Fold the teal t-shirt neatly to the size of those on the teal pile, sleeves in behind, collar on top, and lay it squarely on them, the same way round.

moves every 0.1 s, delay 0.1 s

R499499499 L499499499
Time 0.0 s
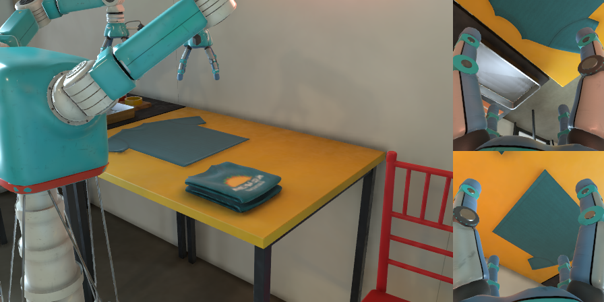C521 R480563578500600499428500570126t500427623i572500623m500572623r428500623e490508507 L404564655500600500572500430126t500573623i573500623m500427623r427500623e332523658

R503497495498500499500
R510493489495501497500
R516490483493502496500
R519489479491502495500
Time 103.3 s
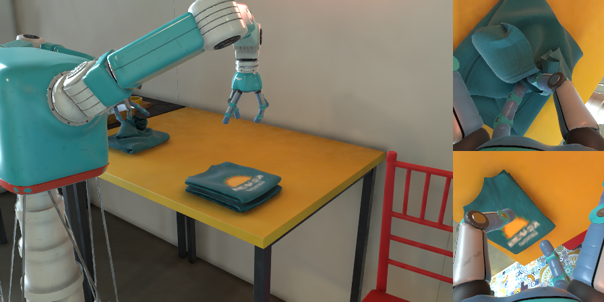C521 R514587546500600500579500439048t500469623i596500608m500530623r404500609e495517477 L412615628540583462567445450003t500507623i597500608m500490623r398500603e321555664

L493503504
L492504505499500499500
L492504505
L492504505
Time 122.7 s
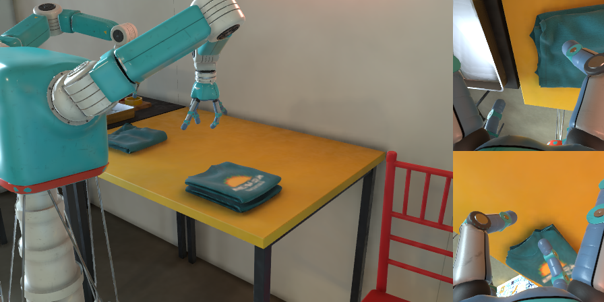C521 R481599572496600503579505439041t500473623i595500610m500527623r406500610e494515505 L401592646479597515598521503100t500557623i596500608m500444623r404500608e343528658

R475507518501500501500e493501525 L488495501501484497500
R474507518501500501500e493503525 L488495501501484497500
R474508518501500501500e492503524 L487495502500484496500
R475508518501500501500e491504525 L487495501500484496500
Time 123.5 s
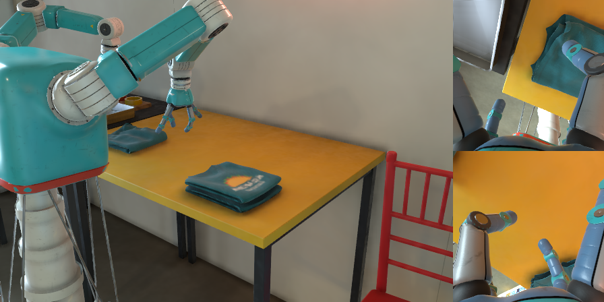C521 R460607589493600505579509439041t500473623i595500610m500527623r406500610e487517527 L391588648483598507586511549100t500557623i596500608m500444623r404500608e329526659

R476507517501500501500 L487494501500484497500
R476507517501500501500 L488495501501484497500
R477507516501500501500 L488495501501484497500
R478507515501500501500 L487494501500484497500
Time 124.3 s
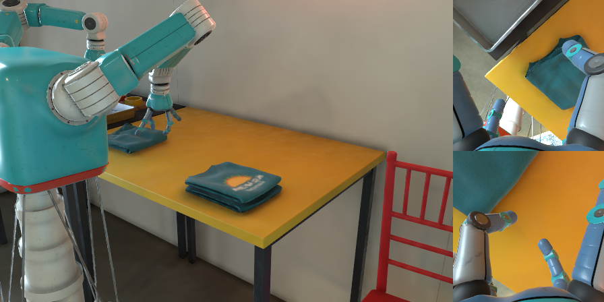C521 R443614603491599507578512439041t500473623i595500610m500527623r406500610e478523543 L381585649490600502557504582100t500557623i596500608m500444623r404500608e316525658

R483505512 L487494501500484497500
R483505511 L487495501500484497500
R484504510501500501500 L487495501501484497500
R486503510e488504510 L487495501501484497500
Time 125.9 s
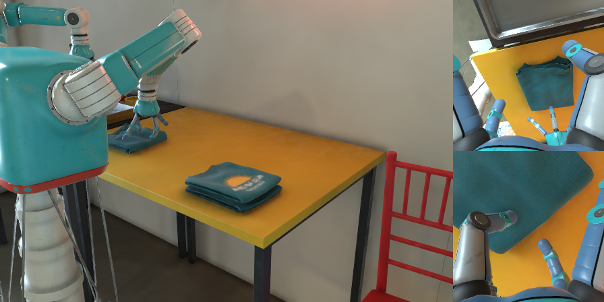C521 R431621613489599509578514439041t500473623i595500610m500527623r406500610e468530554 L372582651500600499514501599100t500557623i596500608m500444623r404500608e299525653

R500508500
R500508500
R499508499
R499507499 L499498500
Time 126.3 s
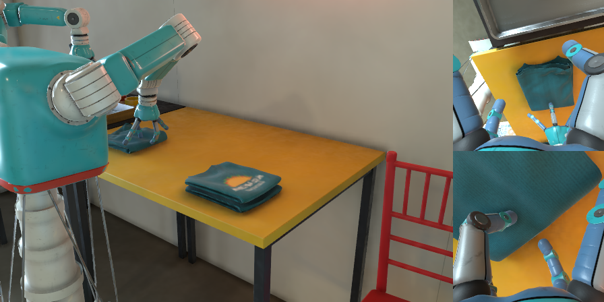C521 R431626613489599509578514439041t500473623i595500610m500527623r406500610e468533555 L372582651500600499514501599100t500557623i596500608m500444623r404500608e299525653

R499505500
R500504500
hold
hold
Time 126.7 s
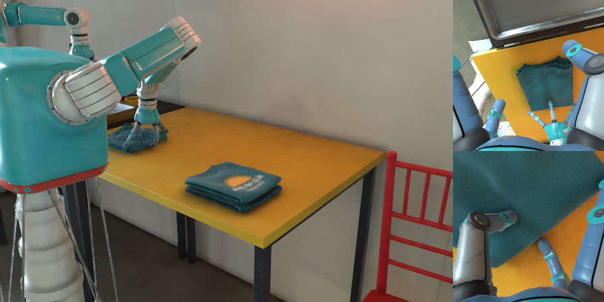C521 R431628613489599508578514439041t500473623i595500610m500527623r406500610e467535556 L372581651500600499514501599100t500557623i596500608m500444623r404500608e299525653

hold
R499499500
R499500500
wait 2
R500499499
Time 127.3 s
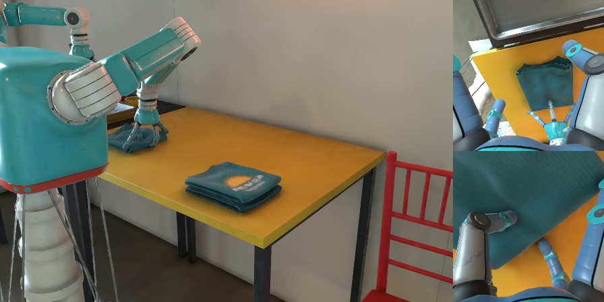C521 R431628613489599509578514439041t500473623i595500610m500527623r406500610e467535556 L372581651500600499514501599100t500557623i596500608m500444623r404500608e299525653

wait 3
R499500499t500499501
hold
hold
R500499500
hold
hold
R498499500t500506500i501500499m500495500r498500498
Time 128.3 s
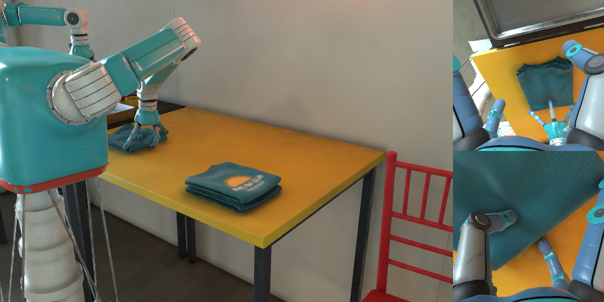C521 R431629613489599509578514439042t500472624i595500610m500527623r406500610e467535556 L372581651500600499514501599100t500557623i596500608m500444623r404500608e299525653

hold
R497498501t500506500m500494500
R497498501t500504498m500495498
R497499501t500508497i499500500m500490496r499500499
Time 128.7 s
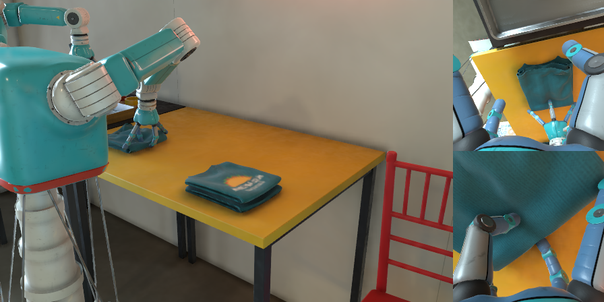C521 R430628614489599509578514439030t500479623i595500610m500522623r406500611e467536556 L372581651500600499514501599100t500557623i596500608m500444623r404500608e299525653

R498499501t500509496i497500503m500488495r502500502
Rt500508497i495500504m500490496r505500504
Ri495500504m500495498r505500504
Rt500500501i495500503m500500501r505500504
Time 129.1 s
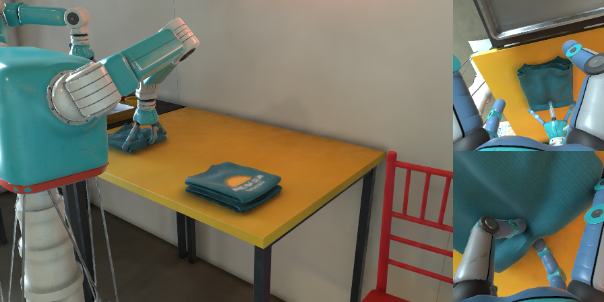C521 R430629614489599509578514439010t500487620i590500614m500511619r410500614e466536557 L372581651500600499514501599100t500557623i596500608m500444623r404500608e299525653

Ri497500502m500503502r502500502
Rt500498502i499500500m500504503r500500499
Ri499500500r498500498
Rt500499501i500500499r496500497
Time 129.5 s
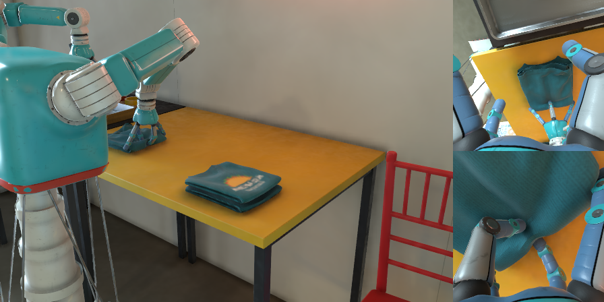C521 R430629614489599509578514439015t500486621i587500616m500514621r414500617e466536557 L372581651500600499514501599100t500557623i596500608m500444623r404500608e299525653

Ri502500499m500501501r494500496
Rt500503500i505500496m500497500r498500498
Ri505500496m500497500r498500498
Rt500504500i504500497r498500498
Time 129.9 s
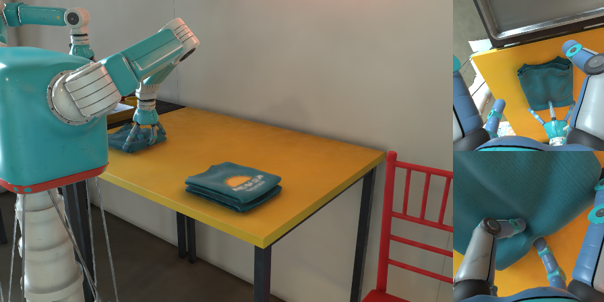C521 R430629614489599509578514439013t500487622i590500613m500514622r412500615e466536557 L372581651500600499514501599100t500557623i596500608m500444623r404500608e299525653

Rt500504500i505500496m500497500r498500498
Rt500504500i505500496m500497500r497500498
Rt500504500m500497499r497500497
Rt500504500i503500497m500496499r497500497
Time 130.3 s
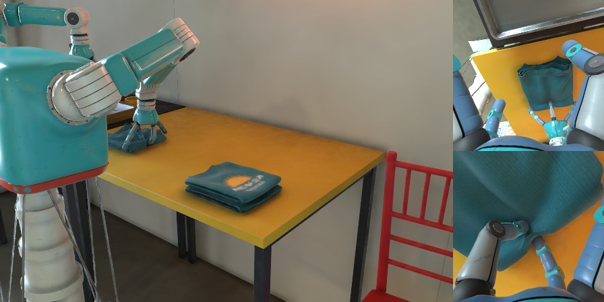C521 R430628614489599509578514439007t500491622i594500610m500512622r408500612e466536557 L372581651500600499514501599100t500557623i596500608m500444623r404500608e299525653

Rt500505499m500496498r498500498
Rr496500496
Rm500496498r496500497
hold
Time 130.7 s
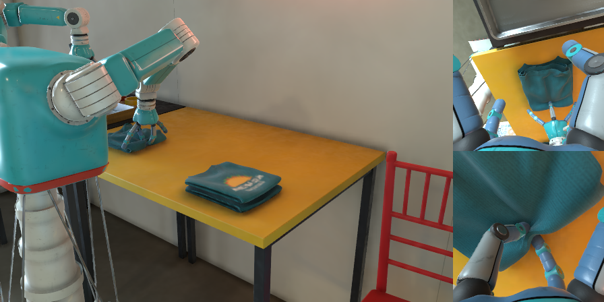C521 R430628614489599509578514439004t500493623i596500608m500510622r405500609e466536557 L372581651500600499514501599100t500557623i596500608m500444623r404500608e299525653

hold
hold
Rr500500499
Rr499500499
Rr500500499
R499498500
Rr501500501
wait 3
R500496499
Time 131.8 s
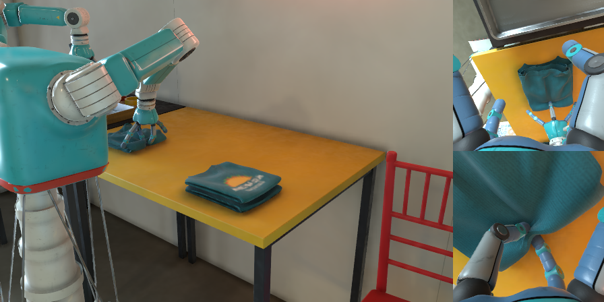C521 R430628614489599509578514439004t500494623i596500608m500510622r403500608e466536557 L372581651500600499514501599100t500557623i596500608m500444623r404500608e299525653

R499493499
R499490500
R499488500
R499487500
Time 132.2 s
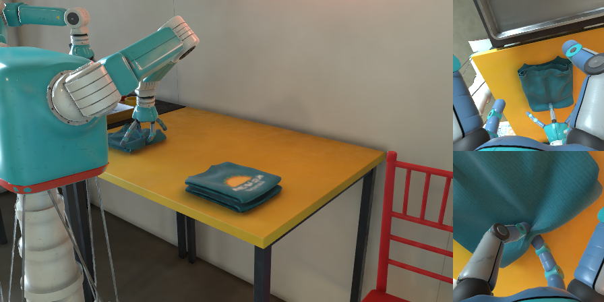C521 R429625614489599509578514439003t500494623i596500608m500510622r403500608e466534556 L372582651500600499514501599100t500557623i596500608m500444623r404500608e299525653

R499487500
R499488500
R499488500
R499490500
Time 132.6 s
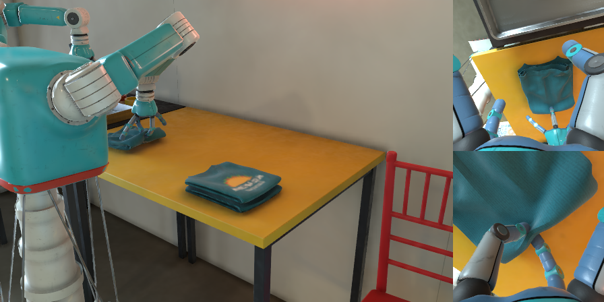C521 R429621614489599509578514439003t500494623i596500608m500510622r403500608e466532555 L372581651500600499514501599100t500557623i596500608m500444623r404500608e299525653

R499491500
hold
hold
hold
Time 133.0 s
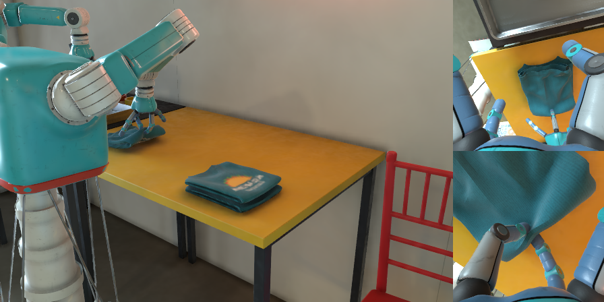C521 R429618615489599509578514439003t500494623i596500608m500510622r403500608e466530555 L372581651500600499514501599100t500557623i596500608m500444623r404500608e299525653

hold
R498492500
R497485501499500499500
R496482501
R496482501499500499500
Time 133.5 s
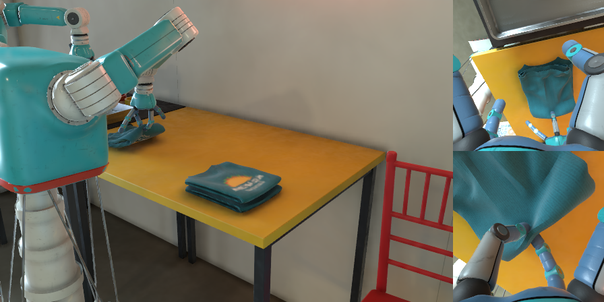C521 R428615615490599508578513439003t500494623i596500608m500510622r403500608e466529554 L372581651500600499514501599100t500557623i596500608m500444623r404500608e299525653

R497483501499500498500 L500499499
R496482501499500498500
R495483501
R496483501499500498500
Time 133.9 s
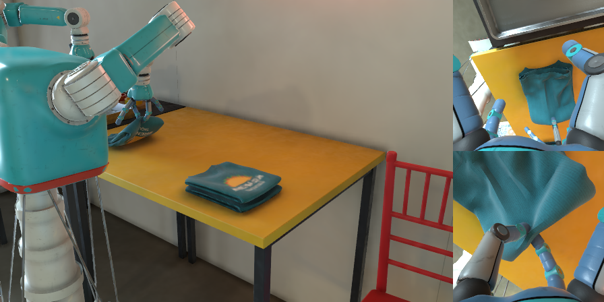C521 R427607616492599506578510439003t500494623i596500608m500510622r403500608e463525554 L372582651500600499514501599100t500557623i596500608m500444623r404500608e299525653

R497483501
R496482501499500498500
R497482501
R496482501499500499500
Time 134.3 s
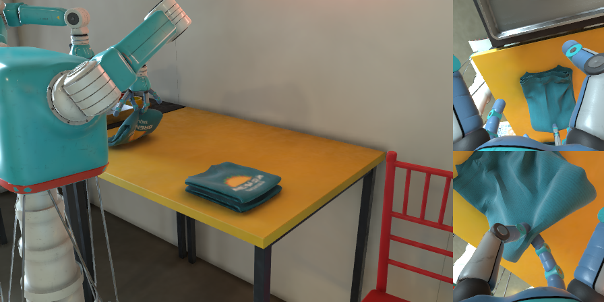C521 R426601617495600505579507439003t500494623i596500608m500510622r403500608e462522554 L372582651500600499514501599100t500557623i596500608m500444623r404500608e299525653

R496483501499500499500e492491499
R496483500499500498500
R499484499
R500484498
